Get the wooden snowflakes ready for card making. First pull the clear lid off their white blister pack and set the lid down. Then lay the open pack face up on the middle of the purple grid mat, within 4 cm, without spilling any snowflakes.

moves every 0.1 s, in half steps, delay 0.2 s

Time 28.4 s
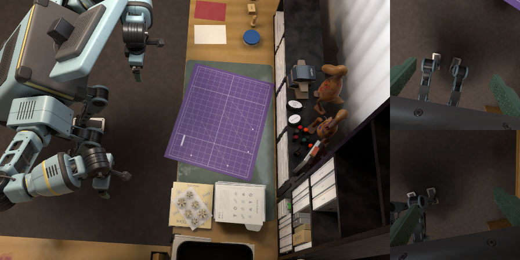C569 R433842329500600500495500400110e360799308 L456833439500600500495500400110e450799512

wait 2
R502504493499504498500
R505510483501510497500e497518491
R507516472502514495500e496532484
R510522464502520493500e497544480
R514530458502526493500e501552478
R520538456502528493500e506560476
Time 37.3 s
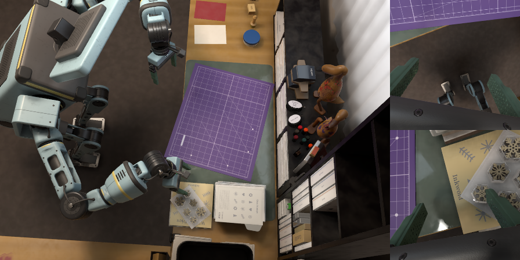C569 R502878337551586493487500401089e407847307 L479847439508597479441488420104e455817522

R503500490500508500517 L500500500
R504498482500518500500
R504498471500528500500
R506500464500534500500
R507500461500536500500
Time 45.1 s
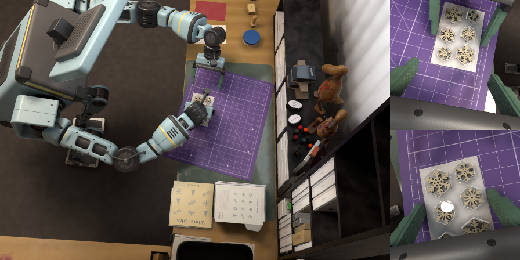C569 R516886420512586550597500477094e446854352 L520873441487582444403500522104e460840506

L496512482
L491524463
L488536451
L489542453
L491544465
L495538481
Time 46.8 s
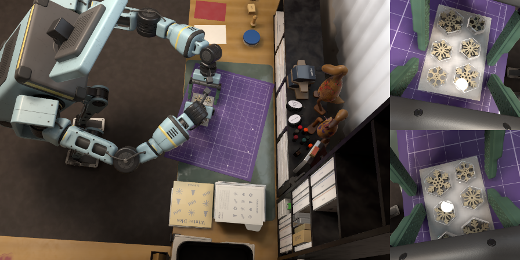C569 R516886420512586550597500477094e446854352 L517885429487582444403500522104e459847500

hold
L500500500500500500496
hold
L500500500500500500496
hold
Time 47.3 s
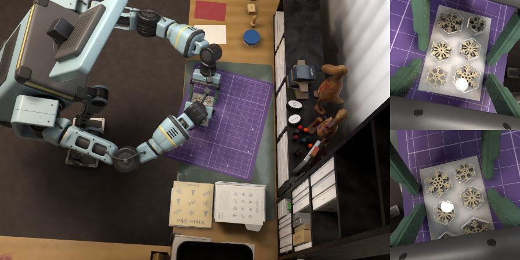C569 R516886420512586550597500477094e446854352 L517885429488582444402500522096e459847500

L503502501500500500496
L503502501
L500500500500500500496
hold
L500502500500500500496
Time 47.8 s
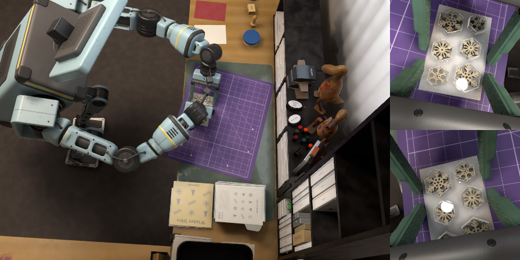C569 R516886420512586550597500477094e446854351 L517885429488582444403500522084e459847500

hold
L502500499501500502496
hold
L500500500498500501496
hold
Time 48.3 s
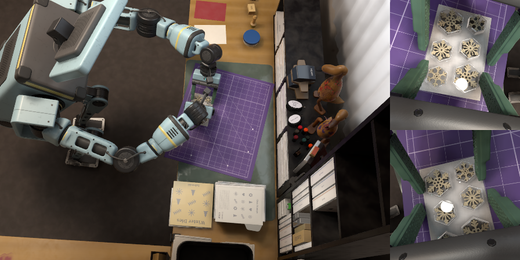C569 R516886420512586550597500477094e446854351 L517885429487582445403500522077e459847499

L500500500500500500496
L500500500500500500505
hold
R500510500 L502496499
R500512500 L502494499
R500516500 L502490499
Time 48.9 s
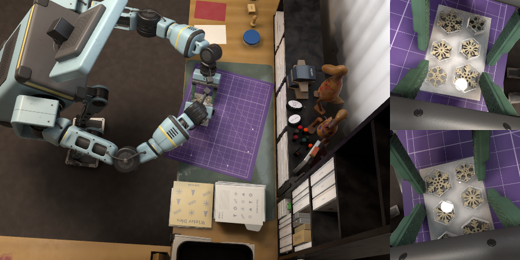C569 R516886420512586550597499477094e446854351 L517885429487582444402500522077e459847500

R499518498 L500488500
R499520498 L499486498
R499522498 L500486500
R499524498 L500484500
R499526498 L502484499
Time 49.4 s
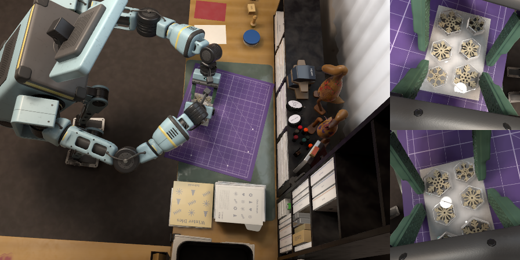C569 R516886420512585551597499477094e446854351 L517884429488583445402500522077e459847500

Le501488502
hold
hold
hold
R499514498496500501508
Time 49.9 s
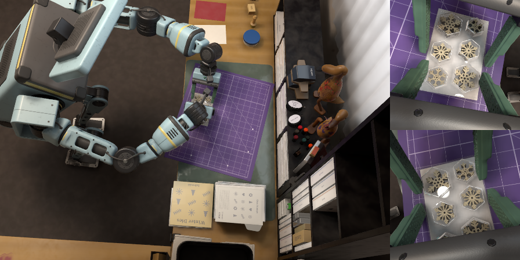C569 R516886421512585551597499478093e446855351 L517883429487582445402500522077e459845499

R499502498
R499500498
R497502499498500501510
R497504499498500501508
hold
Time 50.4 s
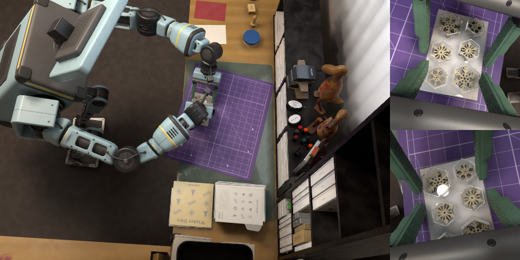C569 R516885420512586550597499478101e446854352 L517882428487582444403500522077e459845499

L498504501
hold
hold
hold
hold
hold
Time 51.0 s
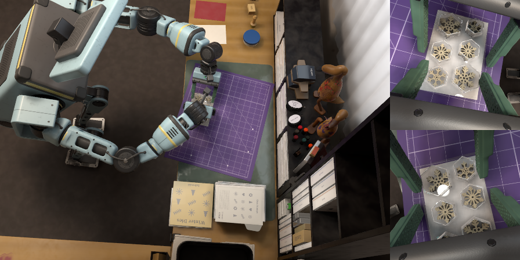C569 R516886420512586550597499477102e446854352 L517882429487582444402500522077e459845500

L500482500
L502464506
L508466533
L515480563
R501506502 L520492589
R500508500 L522498599500498500500
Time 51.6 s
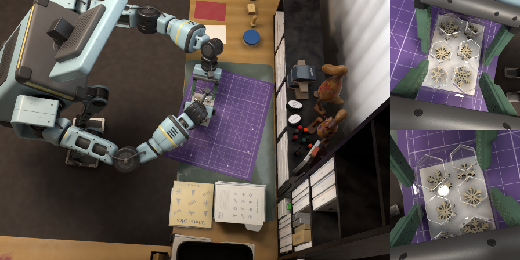C569 R516885420512586550597499478102e446854352 L518876432487582444402500522077e459842502

R500508500 L521504603500490500500e495504574
R500508500500500500497 L520510599500480500500e491508586
L514514584500472500500
R502508499500500500497 L509518569500470500500
L506528551500478500500
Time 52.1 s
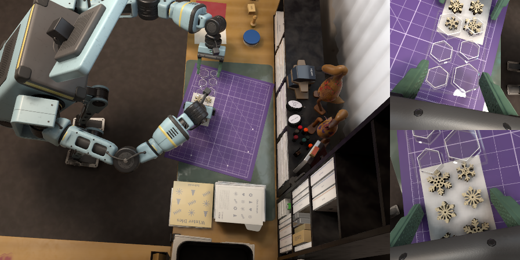C569 R516886420512586550597499478099e446854352 L523876458492582443401500514077e458843521

R500508500498500501497 L505536537501488502500
L503534520501494502500
L501524508
R500508500500500500497 L500516504
hold
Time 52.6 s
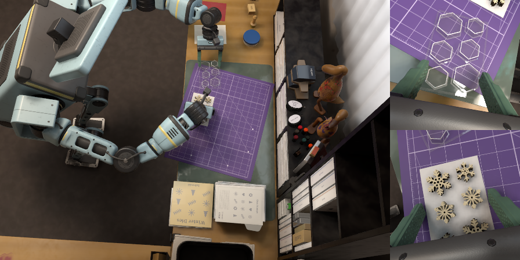C569 R516886420512586550597499478094e446854352 L525883471502582442400500497077e455849534

hold
R500508500498500501497
hold
hold
L502502499502500499520
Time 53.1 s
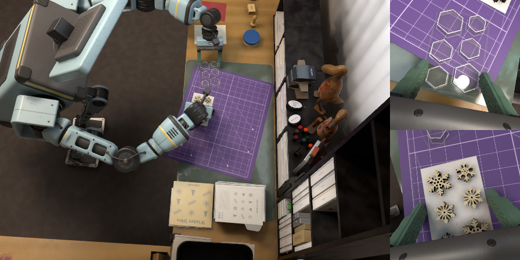C569 R516886420512586550597499478091e446854352 L525885471502582442400500496077e454850535

R500506500500500500497
R500506500500500500496
R501506497500500500508
R501504497
R502496499498502501490 L500500500
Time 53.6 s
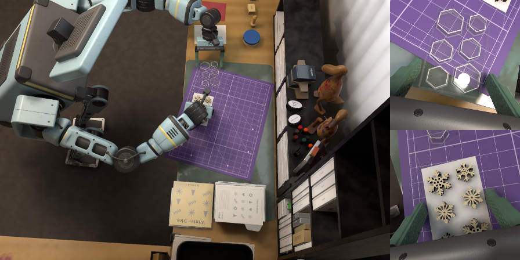C569 R516886420512585551597499478088e446854352 L525885471502582443400500496097e454850535

R504488499498502501497e502484499 L500498500
R513486495500506500500 L500480500
R524490489500510500500 L499462503
R524496491500510500500 L500462506
R515500494500506500500 L500482506
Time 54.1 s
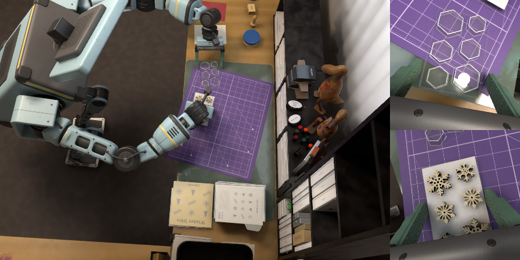C569 R517884420513586550597500475086e446852352 L525884471502582443400500496097e454849535

hold
hold
R513498495500506500500 L500484513
R527496488500512500500 L500464528
R541494483500518500500 L499444543
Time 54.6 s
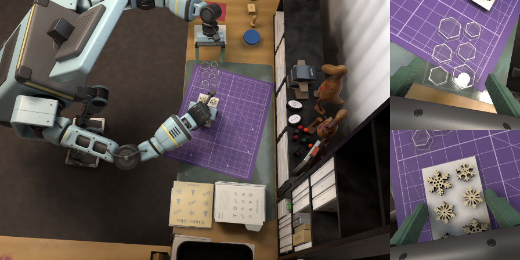C569 R521883418515586549596500471087e447851353 L525879472502582443400500496097e455847535

R552496479500524500500 L497434550
R554498478500524500500 L500440545
R550502479500522500500 L499458532
R539506484500518500500 L500480517
R524510491498512501500
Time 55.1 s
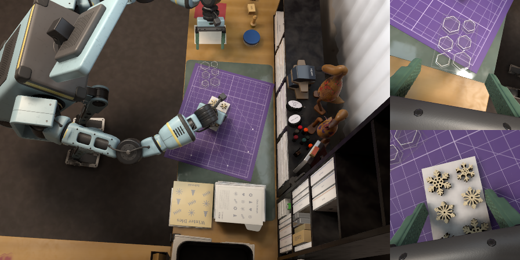C569 R532882413523586546589500454087e449849359 L525864483502582443400500496097e453840539

R513514495 L499500498
R506516498499502498500 L499500498
R502512499
hold
hold
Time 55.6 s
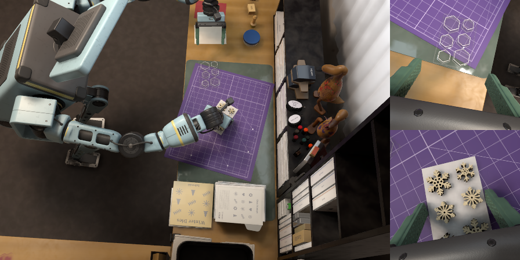C569 R538885411528586543584500446087e451848364 L524862485502582443400500496097e453839540

R500502500
R500500500501500502520
hold
hold
R500500500
R500496500
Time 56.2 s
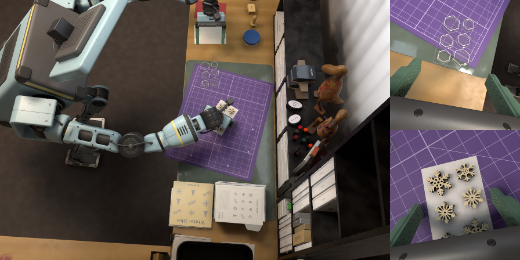C569 R538885411528586543584500446107e451848364 L524862485502582443400500497097e453839540

R500480500
R497460499
R495442491
R489432481
R483422470e491462465
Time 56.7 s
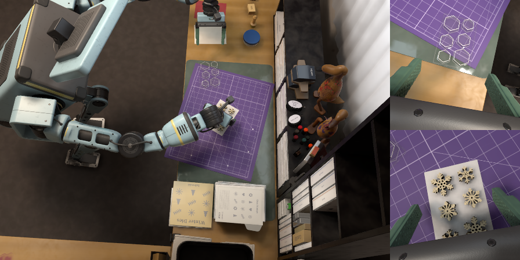C569 R538879411528586543584500446107e451846363 L524862485502582443400500497097e453839540

R477420462e488460457
R479432465
R485452476
R494474489500500500500
R499494496
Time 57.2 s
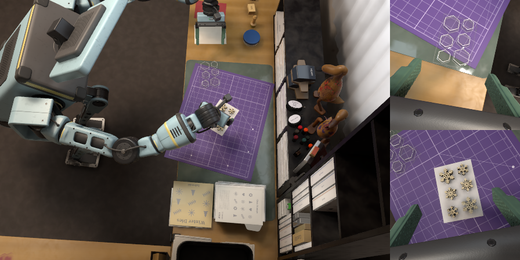C569 R533860402528586543584500446107e449837355 L524862485502582443400500496097e453839540

hold
hold
hold
hold
hold
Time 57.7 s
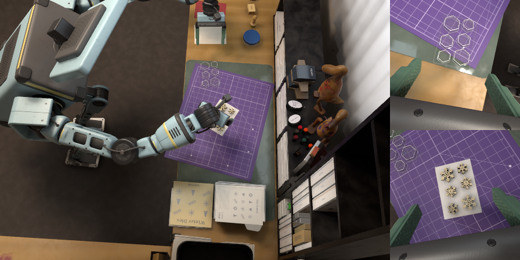C569 R532858401528586543584500446107e448836354 L524862485502582443400500497097e453839540

hold
hold
hold
hold
hold
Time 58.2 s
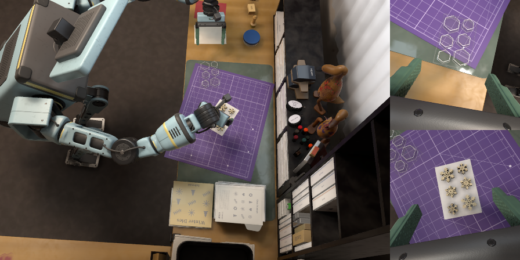C569 R532858401528586543584500446107e448836354 L524862485502582443400500497097e453839540

done
